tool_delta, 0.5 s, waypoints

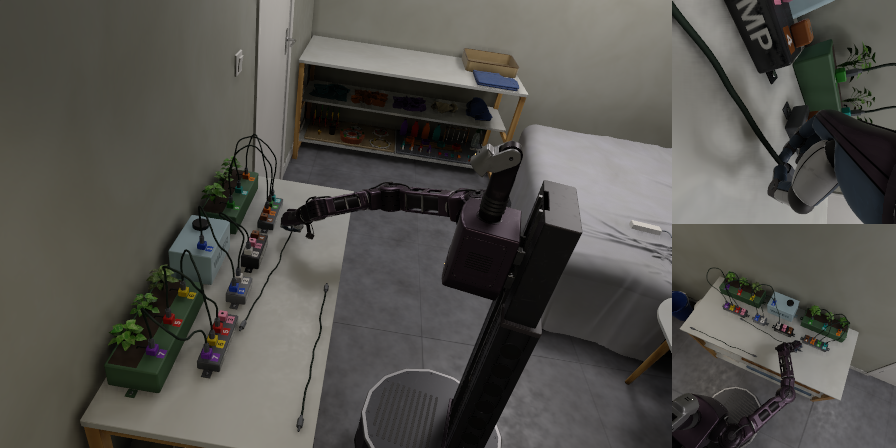R -36 1053 1461, 10 87 49, -98 0 19, 0, tips 14 27 91, 16 43 92, 6 37 55, -8 34 50, -18 33 45. Base. Camera 1075, 7 57 82, 99 -12 0

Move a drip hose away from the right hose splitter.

R439423528513500523500t502516492i504486490m500501497r500501497l500501498 B500500500
